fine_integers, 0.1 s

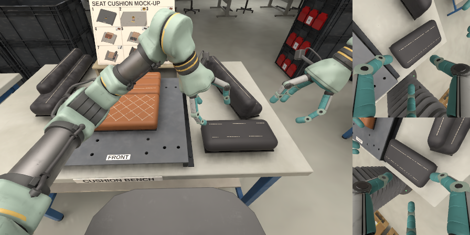R 460 -348 202, 0 47 -88, 0 -88 -47, 90, tips 0 -53 147, 46 27 146, -46 27 147. L 462 -112 197, 0 -47 -88, 0 -88 47, 90, tips 0 53 147, 45 -26 147, -46 -27 147. Base. Head -1 46. Camera 106 -4 523, 69 -1 -72, -2 -100 0
45976,-34760,20215,-26564,4,1,8996,0,-5289,14675,4573,2668,14634,-4590,2671,14660,46248,-11203,19720,26550,26,21,8977,0,5291,14691,4548,-2636,14682,-4609,-2651,14668,0,0,0,-217,7997

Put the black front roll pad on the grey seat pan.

46231,-35586,17801,-26559,6,1,9038,0,-5315,14675,4617,2729,14590,-4614,2708,14628,46359,-11094,17431,26549,26,22,8967,0,5330,14707,4559,-2702,14684,-4614,-2693,14711,-3,7,0,-212,7997
